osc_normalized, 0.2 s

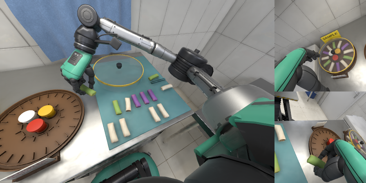R 454 12 101, 0 0 -100, -56 83 0, 9, tips 15 30 124, 15 65 125, 7 45 63, -10 43 56, -22 41 51. L 337 480 299, 0 0 -100, -94 -34 0, 96, tips 15 12 123, 21 -106 124, 4 -106 125, -13 -107 122, -28 -104 102. Base. Head -26 38. Camera 180 -38 387, 53 -34 -77, -43 -90 11

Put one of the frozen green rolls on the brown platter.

[-0.134, 0.214, -0.104, -0.001, 0.001, 0.301, 1.00, 0.000, 0.000, 0.000, 0.000, 0.000, 0.000, 0.000, 0.000, 0.000, 0.000, 0.000, 0.000, 0.000, 0.000, 0.000, 0.000, 0.000, 0.000, 0.000, 0.000, 0.000, -1.00, 0.000, 0.000, 0.000, 0.000, 0.000, 0.000, 0.000, 0.000, 0.000, 0.000, 0.000, 0.000, 0.000, 0.000, 0.000, 0.000, 0.000, 0.000, 0.000, 0.000]
